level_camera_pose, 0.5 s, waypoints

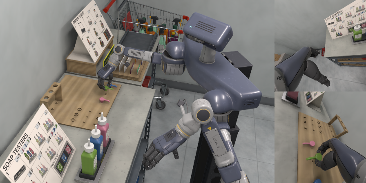R -113 1215 1774, -1 100 0, -74 -1 -67, 21, tips 15 26 124, 24 62 125, 6 63 125, -10 42 57, -22 42 51. L 142 905 891, 0 100 0, 96 0 29, 96, tips 15 12 123, 21 -106 124, 4 -106 125, -13 -107 122, -28 -104 102. Base. Camera 1286, 4 57 82, 100 -6 0
R472804693499600500426499433021t500500500i500500500m500500500r500500500l500500500 L536726473500600500596500529096t500500500i500500500m500500500r500500500l500500500 B500500500

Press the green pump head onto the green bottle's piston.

R470784664499600500426499433006t502520494i499492497m500490496r499501500 L536726472500600500596500529096
